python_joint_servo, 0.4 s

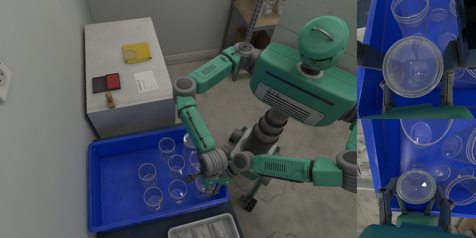R joints 89 18 94 77 -92 -94 -76, 581 -101 136, 1 0 -100, -71 -70 0, 80. L joints 108 -1 56 90 61 37 -99, 577 -98 90, 54 -36 -76, -56 -83 0, 73. Torso joints 233. Base. Camera 896 -27 1044, -45 -33 -83, -61 79 2
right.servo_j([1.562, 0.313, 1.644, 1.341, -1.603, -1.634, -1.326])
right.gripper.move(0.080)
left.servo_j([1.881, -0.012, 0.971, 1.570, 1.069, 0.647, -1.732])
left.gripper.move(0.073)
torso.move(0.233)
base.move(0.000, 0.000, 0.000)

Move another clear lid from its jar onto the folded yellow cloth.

right.servo_j([1.541, 0.314, 1.640, 1.343, -1.618, -1.617, -1.698])
right.gripper.move(0.065)
left.servo_j([1.880, -0.010, 0.965, 1.559, 1.088, 0.618, -1.777])
left.gripper.move(0.056)
